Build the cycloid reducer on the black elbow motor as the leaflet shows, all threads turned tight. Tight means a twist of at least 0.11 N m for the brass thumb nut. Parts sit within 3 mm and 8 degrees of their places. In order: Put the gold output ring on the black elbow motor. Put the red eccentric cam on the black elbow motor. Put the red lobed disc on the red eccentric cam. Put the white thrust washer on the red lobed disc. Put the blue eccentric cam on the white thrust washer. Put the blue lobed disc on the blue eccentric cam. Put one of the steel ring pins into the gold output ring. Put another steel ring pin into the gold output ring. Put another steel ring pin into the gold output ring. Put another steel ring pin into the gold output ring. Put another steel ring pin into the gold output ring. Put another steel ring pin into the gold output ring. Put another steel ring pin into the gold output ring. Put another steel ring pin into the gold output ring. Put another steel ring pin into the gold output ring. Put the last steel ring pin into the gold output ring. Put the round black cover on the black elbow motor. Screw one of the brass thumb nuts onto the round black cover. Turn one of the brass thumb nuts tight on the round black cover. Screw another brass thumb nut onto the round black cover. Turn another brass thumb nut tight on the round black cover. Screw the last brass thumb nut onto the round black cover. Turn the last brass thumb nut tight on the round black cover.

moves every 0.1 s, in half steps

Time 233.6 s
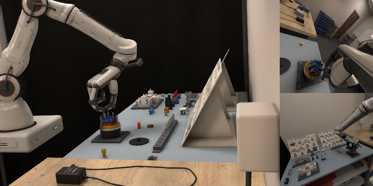C511 R455582579491599492422488439000t525554655i526577657m509564589r486561579l469559572e397469595

R497500497503500497500t500505498i500496498
R498502495504500491500m500500501
R499502493505500489500r500500501l501500501
R498502495
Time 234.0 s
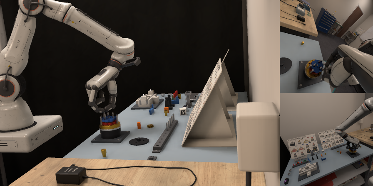C511 R456583578496600495421494439000t524554655i526577657m509564589r486561580l469559573e395467595

R500502496t501506497i501495497l501500500
R499504497t501505498i501496498r500500499
R498504499
R498504499
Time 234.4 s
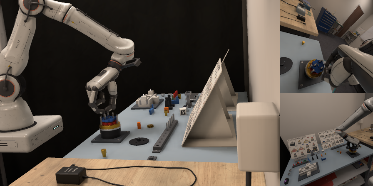C511 R456584578496600495421494439000t524554655i526577657m509564590r486560580l469559572e395467594

hold
hold
R498500499
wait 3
R498500499
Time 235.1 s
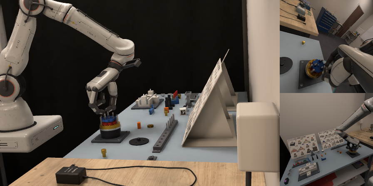C511 R456585578496600495421494439000t524554655i526577657m509564590r486560580l469559572e395467594

hold
hold
hold
R496500498
R496502498
